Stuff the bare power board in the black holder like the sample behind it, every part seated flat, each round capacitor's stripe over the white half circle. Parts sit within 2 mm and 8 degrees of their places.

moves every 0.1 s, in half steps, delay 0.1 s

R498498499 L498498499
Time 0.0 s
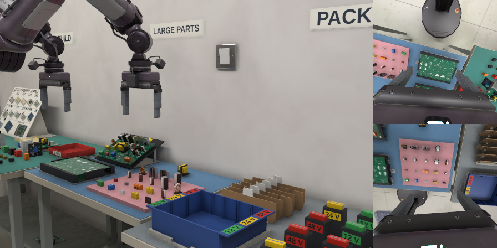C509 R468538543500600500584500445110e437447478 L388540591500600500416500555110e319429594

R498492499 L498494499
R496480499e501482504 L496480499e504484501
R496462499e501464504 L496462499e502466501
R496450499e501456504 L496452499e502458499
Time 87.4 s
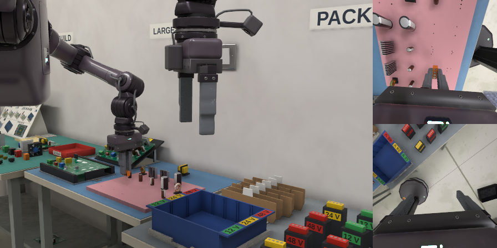C509 R507523403500600500525500403110e439433374 L449589566500600500433500426011e398494612

L391500555
L392500557
L392500557
L395500554
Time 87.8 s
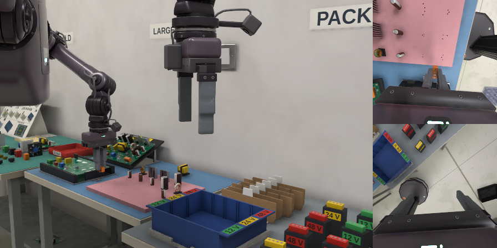C509 R506523403500600500525500403110e440433374 L428589577500600500432500426011e373479613

L409504545
L428508538
L453512524e478478488
L475514514e488498495
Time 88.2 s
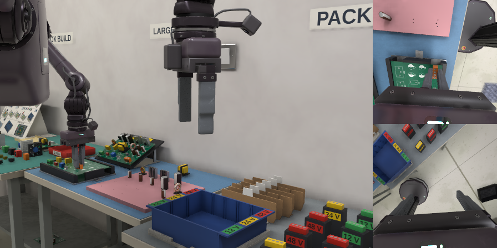C509 R506523403500600500525500403110e440433375 L405590588500600500432500426011e359464608

Le500506500
L496502499
L498500499
hold
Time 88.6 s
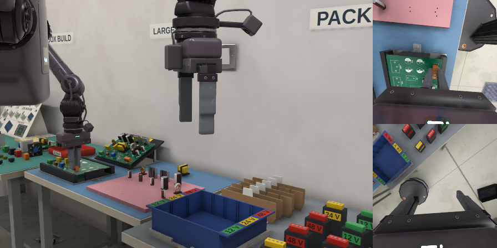C509 R507523403500600500525500403110e440432375 L402592590500600500432500426011e357464607

hold
hold
L499500498
L499500496
hold
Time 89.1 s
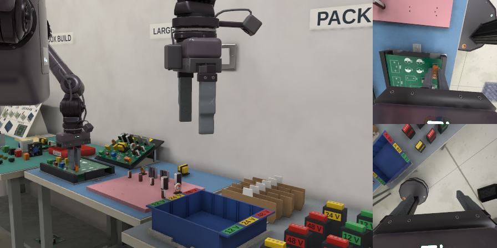C509 R506523403500600500525500403110e440432375 L402592590500600500432500426011e357464607

hold
hold
L499504498
L501506498
L498504501
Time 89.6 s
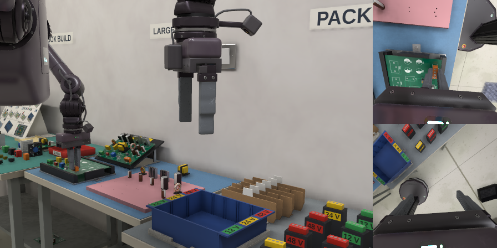C509 R506523403500600500525500403110e440432375 L402592589500600500432500426011e358464607

L495502504
L495506504
L496510501
hold
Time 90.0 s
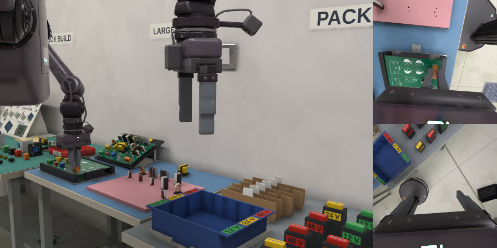C509 R507523403500600500525500403110e440432375 L402593590500600500432500426011e358464608

hold
hold
L498506501
L498502499
L496502501
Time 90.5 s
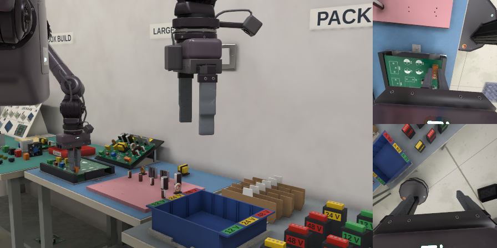C509 R507523403500600500525500403110e440433375 L402593590500600500432500426011e358465608

L497502503
hold
L497502503
L498504501
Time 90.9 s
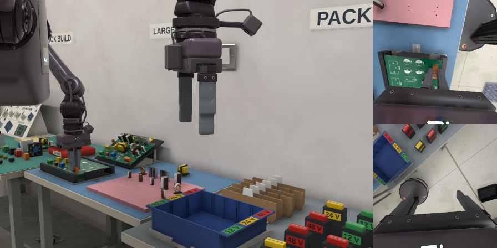C509 R506523403500600500525500403110e440433375 L402593590500600500432500426011e358465608

L498506499
L498506499
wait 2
L498500501500500500510
L498500501500500500508
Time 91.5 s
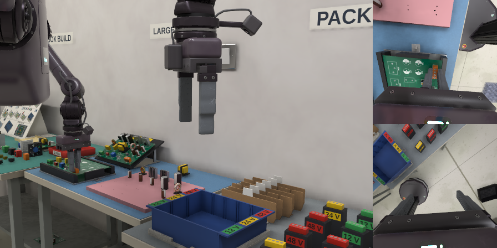C509 R506523403500600500525500403110e440432375 L402594590500600500432500426011e359465608

hold
hold
hold
hold
L499492498
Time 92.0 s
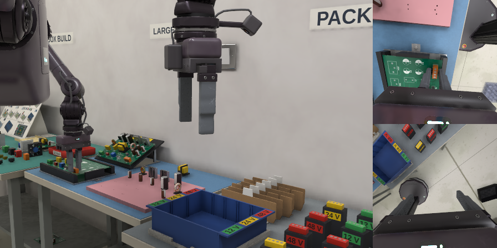C509 R506523403500600500525500403110e440433375 L402594590500600500432500426019e359465608

L499478498
L511472501
L526474505
L553482510
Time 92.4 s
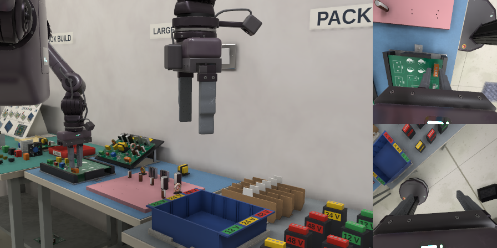C509 R506523403500600500525500403110e440432375 L404590590500600500432500426019e357463607

L582492516
L602498520
L613500523
L615500523
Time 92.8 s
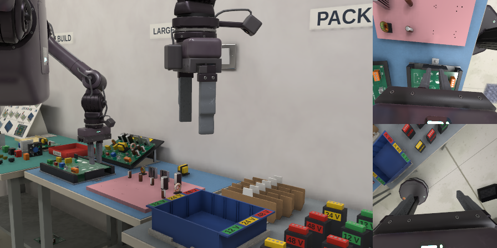C509 R507523403500600500525500403110e440432375 L423588594500600500432500426019e365472611

L617498522
L612498521
L606498519
L586502517502500499504e574530497
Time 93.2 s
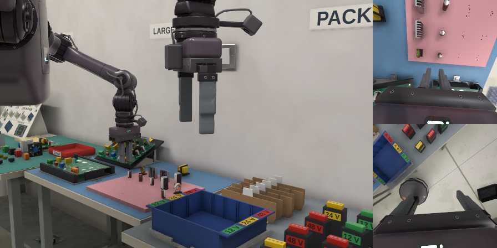C509 R507523403500600500525500403110e440433374 L449588600500600500432499426019e382485614

L562508513
L536512508
L513516502
L500512500
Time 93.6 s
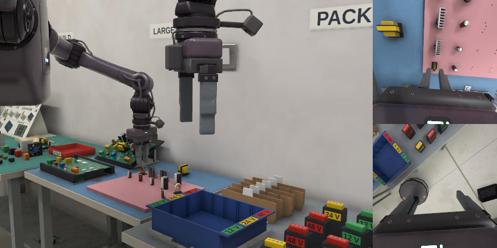C509 R507523403500600500525500403110e439433374 L461590602499600500433500426023e395490613

hold
L498500501
hold
hold
hold
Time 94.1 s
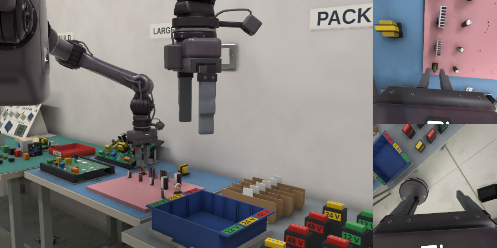C509 R506523403500600500525500403110e440433374 L461592602500600500432500426023e395491613

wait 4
L498498501
hold
hold
L498518501
L498534501
L498534499
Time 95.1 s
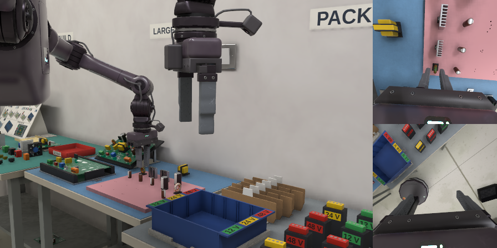C509 R506523403500600500525500403110e440433374 L461593603500600500433500426023e396492613

L499522498500500500483
hold
hold
hold
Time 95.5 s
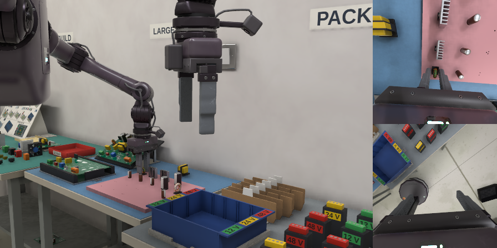C509 R507523403500600500525500403110e440433374 L461599602499600500433500426014e397494612

hold
hold
L498496501499500498497
L498482501
L494464502500500500500
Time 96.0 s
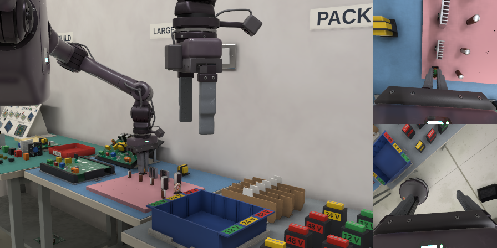C509 R507523403500600500525500403110e440433374 L461598602500600500433500426008e397494613

L479444506
L458432514
L431448526
L408476535
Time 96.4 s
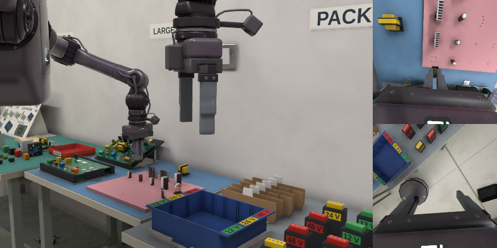C509 R507523403500600500525500403110e440433374 L455586605500600500433501426008e390488614

L393494542
L388498545
L384500546
L386500546
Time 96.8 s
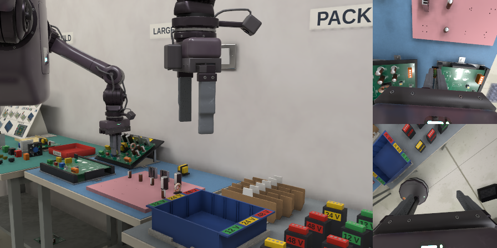C509 R506523403500600500525500403110e440433374 L435584613500600500433500426008e371477613

L384500544
L386498544e444454471
L386498544e449460469
L388498545e462462471
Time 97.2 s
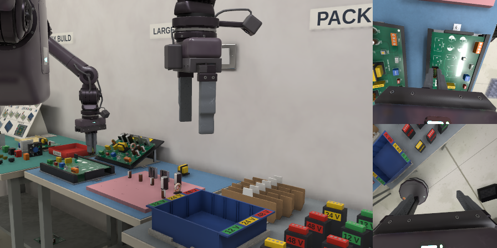C509 R506523403500600500525500403110e440432374 L406584624500600500433500426008e356464607

L395500541e470470475
L412502534
L438516524
L462530513
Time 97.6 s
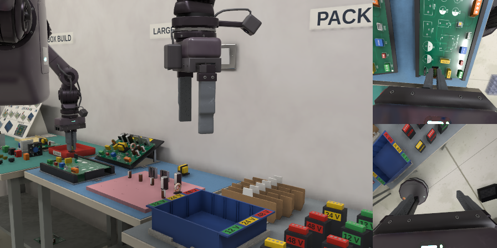C509 R506523403500600500525500403110e440432375 L385585632500600500433500426008e349457601

L485532504
L496524501
L499514498
hold
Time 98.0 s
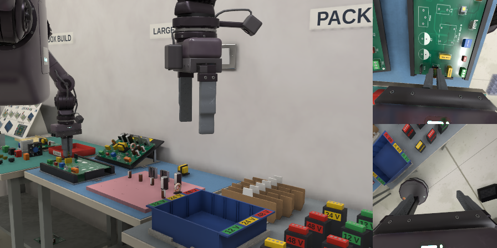C509 R507523403500600500525500403110e440432375 L382591634500600500433500426008e351460603

hold
hold
hold
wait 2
L499498498
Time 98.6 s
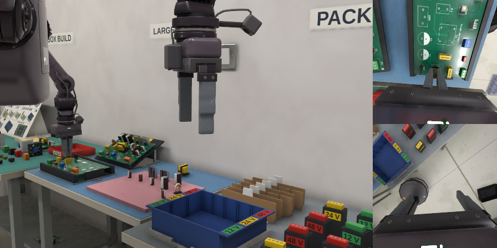C509 R506523403500600500525500403110e440432375 L382591633500600500433500426008e352460603

hold
L499498498
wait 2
L499504498
L499508498
L496504499
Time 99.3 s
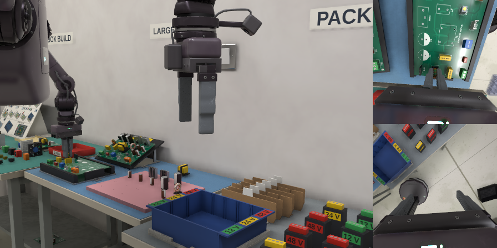C509 R506523403500600500525500403110e440432375 L382592633500600500433500426008e352460604

L494502502
L494506502
L496510499
hold
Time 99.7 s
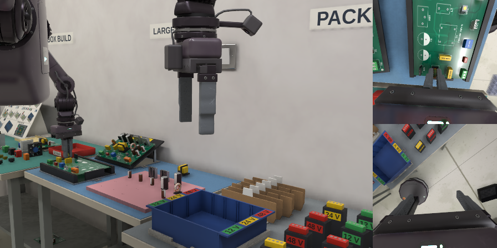C509 R506523403500600500525500403110e440432375 L382592633500600500433500426008e352460604

hold
hold
hold
L498500501500500500508
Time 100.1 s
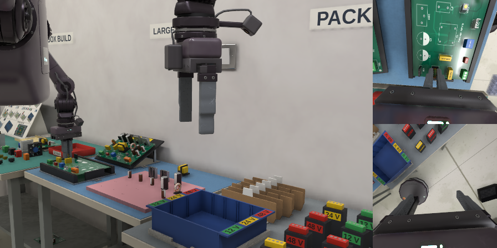C509 R506523403500600500525500403110e440432375 L382593633500600500433500426008e353461604

hold
hold
hold
hold
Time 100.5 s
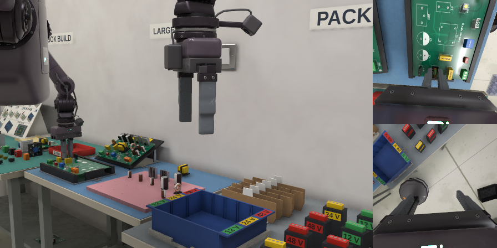C509 R506523403500600500525500403110e440432375 L382594633500600500433500426016e353461604

hold
L499496498
L499482498
L498468499
L497460497
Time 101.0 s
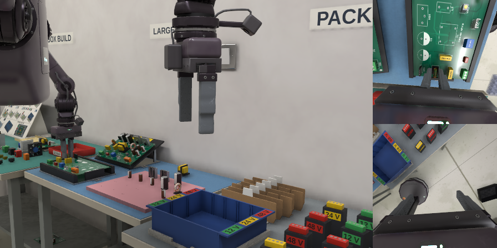C509 R506523403500600500525500403110e440432375 L382592634500600500432500426016e352460604

L503460495500500500509
L517476487500494500500e487496491
L532492474500486500500
L556498457500478500500
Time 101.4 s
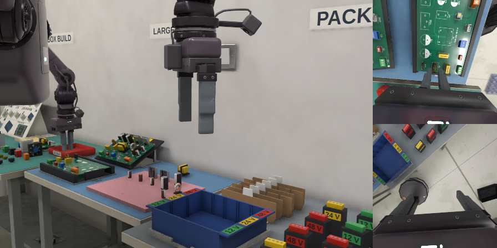C509 R506523403500600500525500403110e440432375 L384585632500600500434500425017e349457601

L575500443500470500500
L587500433500464500500
L593498427500462500500
L593498427500462500500
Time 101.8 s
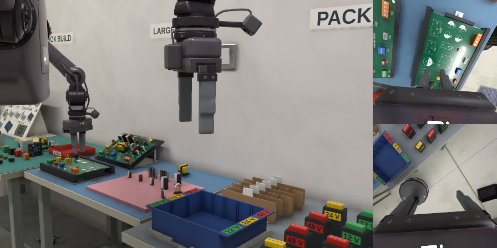C509 R506523403500600500525500403110e440432375 L399585621500600500452500412025e351461604

L595498426500460500500
L595500426500460500500
L595500426499460498500
L593498427500462500500
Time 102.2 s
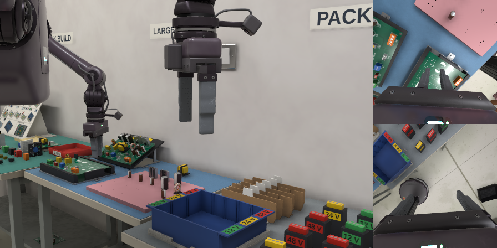C509 R506523403500600500525500403110e440432374 L421585605500600500479500402025e362471610

L593498425500462500500
L595498426500460500500
L595498426500460500500
L593500427500460500500e612550492
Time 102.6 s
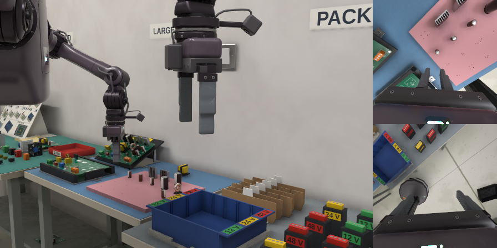C509 R507523403500600500525500403110e440432374 L443585589500600500509500400025e381483614

L593500427500460500500e614542483
L594498429500460500500e613536473
L593498427500460500500e617520464
L595498424499462498500e621494456
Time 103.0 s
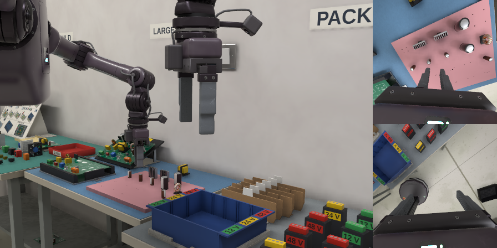C509 R507523403500600500525500403110e440432374 L464585573499600500538500408025e406493611

L591498428499462498500e618482447
L589498432500462500500e607482440
L578500440500466500500e586494439
L559508454499476498500
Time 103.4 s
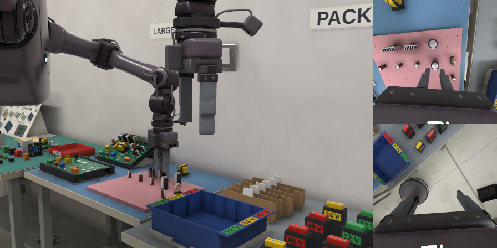C509 R507523403500600500525500403110e439433374 L485585558499600500563500423025e431491600

L539518470499484498500
L519522486499490498500
L505520496
hold
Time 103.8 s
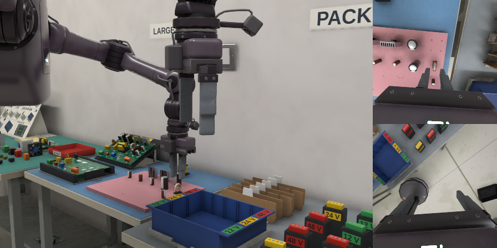C509 R507523403500600500525500403110e439433374 L495588550500600500574500433025e440493592

L496502501
hold
hold
hold
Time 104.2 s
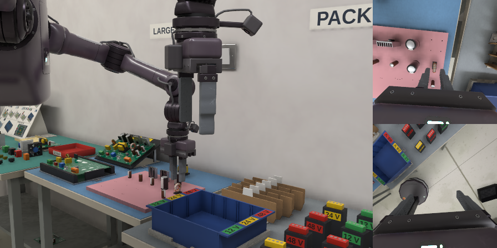C509 R507523403500600500525500403110e439433374 L495590550500600500574500433025e440494591

hold
L497500503
L497498505
hold
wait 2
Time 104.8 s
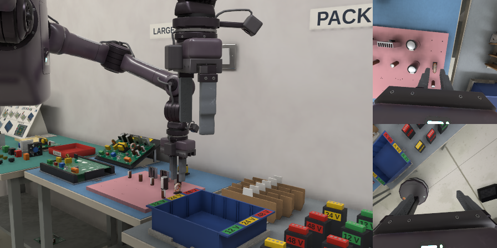C509 R507523403500600500525500403110e439433374 L495590550500600500574500433025e440494592

L498522501
L498542501
L496540501
L497526503500500500482
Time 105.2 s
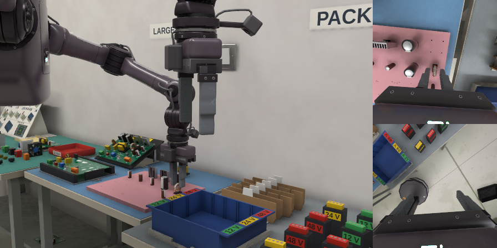C509 R507523403500600500525500403110e439433374 L495596550500600500574500433025e441496590

L497512503
hold
hold
hold
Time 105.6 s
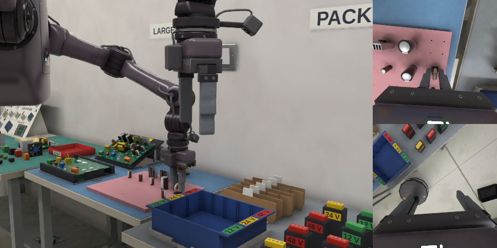C509 R507523403500600500525500403110e439433374 L495598550500600500574500433012e441498590

hold
L498496501
L496482501500500500497
L493464504
L481442514
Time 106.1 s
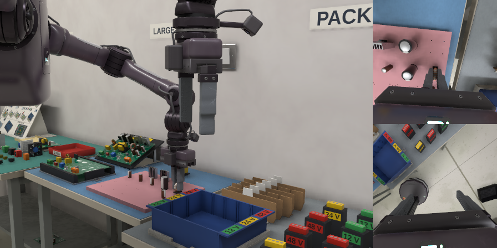C509 R507523403500600500525500403110e439433374 L495597550500600500574500433009e441497590

L464430525
L437448541
L416474556
L404492565
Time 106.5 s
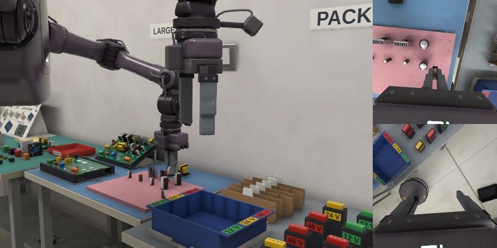C509 R507523403500600500525500403110e439433374 L490585554500600500574500433009e433491599

L399498569e407480552
L397500570
L397500570
L395500568
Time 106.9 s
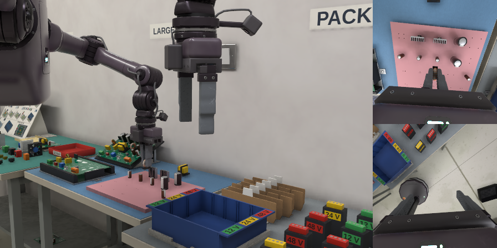C509 R507523403500600500525500403110e439433374 L466583570500600500574500433009e411487611

L395500568
L397500570
L397500570
L397498570
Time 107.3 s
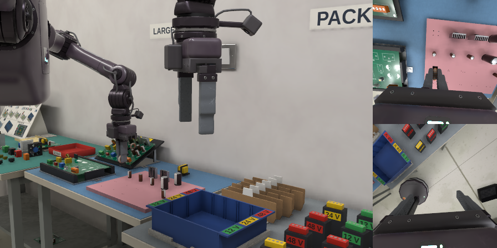C509 R506523403500600500525500403110e440433374 L443584585500600500574500433009e383482615

L397500568
L401500566
L406504563e419472465
L423518552e447484474
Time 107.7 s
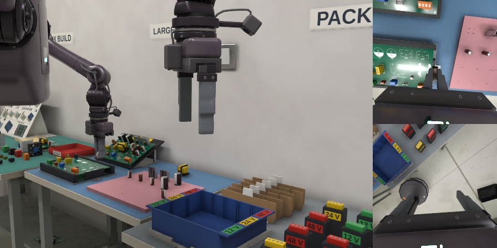C509 R506523403500600500525500403110e440433374 L420584600500600500574500433009e359473609

L444530537
L469532522
L484528509
L494514502
